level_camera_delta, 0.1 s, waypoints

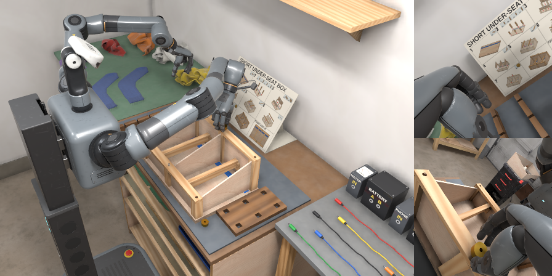R 76 980 1313, 0 100 -1, -52 -1 -85, 29, tips 16 24 124, 26 70 124, 6 69 125, -13 40 66. L -95 921 1648, 1 100 0, -83 0 -55, 54, tips 17 13 122, 24 -58 126, 6 -57 124, -12 -33 68. Base. Camera 1196, 0 62 78, 100 -1 0

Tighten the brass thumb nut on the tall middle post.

R501500500500501500490t500503500i500495500m500492500r500500500 L501500500500500500499t500499500i500500500m500500500r500499500
